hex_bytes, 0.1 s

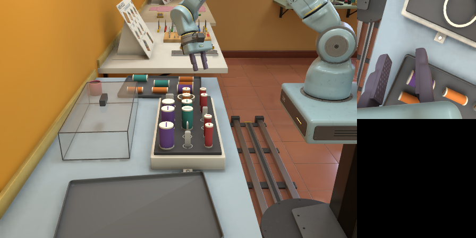R 64 373 1217, 23 89 -40, -84 -3 -55, 34. Base. Camera 514, 0 43 90, 100 0 0

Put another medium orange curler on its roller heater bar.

75C76E7F086C6AF6DD88B800800800
